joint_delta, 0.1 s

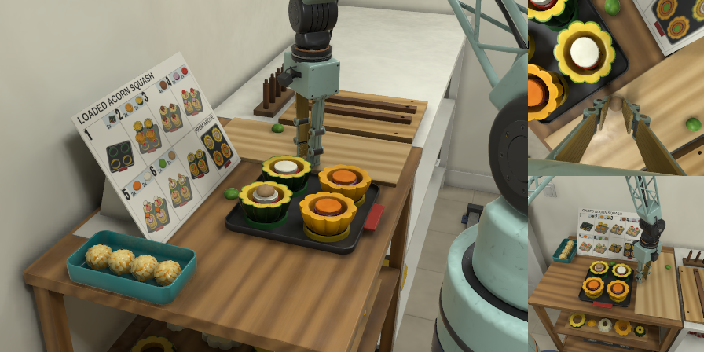R joints 75 49 107 0 24 -98, 229 -727 40, 0 0 -100, 40 -92 0, 34. Torso joints 228. Base. Camera 424 618 713, -6 -88 -48, -100 7 0

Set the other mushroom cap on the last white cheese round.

R500498500500502500498 B500500500
